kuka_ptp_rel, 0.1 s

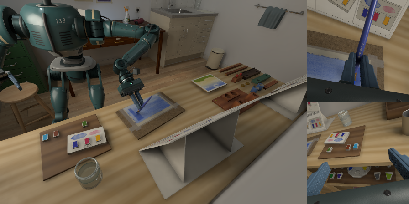R joints 7 32 -6 139 -134 65 10, 441 -141 143, 73 57 -38, 56 -82 -14, 110. L joints 95 72 -113 119 -156 67 95, 524 395 82, 74 35 -57, 43 -90 1, 11. Torso joints 312. Base. Camera 1005 303 531, -72 23 -65, 24 97 7

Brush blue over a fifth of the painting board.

L: PTP_REL {A1 -0.43, A2 0.89, A3 0.10, A4 2.57, A5 -0.83, A6 1.65, A7 0.77}
L: GRIP(0.0)
